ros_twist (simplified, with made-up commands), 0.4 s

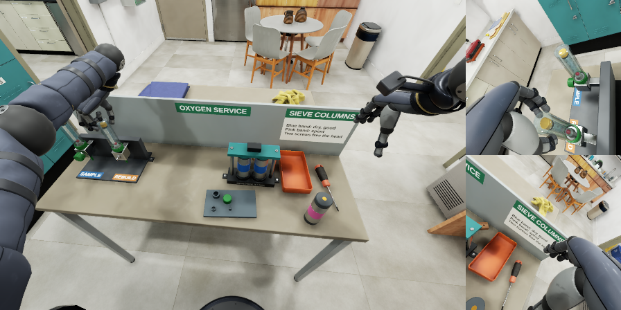R 504 -290 1202, 0 0 -100, 100 0 0, 96, tips 15 -12 123, 21 106 124, 4 106 125, -13 107 122, -28 104 102. L 610 486 1099, 0 0 -100, 62 -78 0, 34, tips 15 -22 124, 24 -71 125, 6 -70 125, -10 -40 66, -22 -39 59. Base. Camera 129 6 1513, 67 5 -74, 8 -100 0

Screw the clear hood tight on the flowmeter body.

right_twist: {linear: {x: 0.000, y: 0.000, z: 0.000}, angular: {x: 0.00, y: 0.00, z: 0.00}}
right_gripper: {position: 0.096}
right_thumb: {thumb_x: 0.000, thumb_y: 0.000, thumb_z: 0.000}
right_index: {index_x: 0.000, index_y: 0.000, index_z: 0.000}
right_middle: {middle_x: 0.000, middle_y: 0.000, middle_z: 0.000}
right_ring: {ring_x: 0.000, ring_y: 0.000, ring_z: 0.000}
right_little: {little_x: 0.000, little_y: 0.000, little_z: 0.000}
left_twist: {linear: {x: 0.001, y: 0.000, z: 0.000}, angular: {x: 0.00, y: 0.00, z: -0.10}}
left_gripper: {position: 0.033}
left_thumb: {thumb_x: 0.000, thumb_y: 0.008, thumb_z: 0.000}
left_index: {index_x: 0.000, index_y: 0.001, index_z: 0.003}
left_middle: {middle_x: 0.000, middle_y: -0.007, middle_z: 0.001}
left_ring: {ring_x: 0.000, ring_y: 0.000, ring_z: 0.000}
left_little: {little_x: 0.000, little_y: 0.000, little_z: 0.000}
cmd_vel: {linear: {x: 0.000, y: 0.000}, angular: {z: 0.000}}
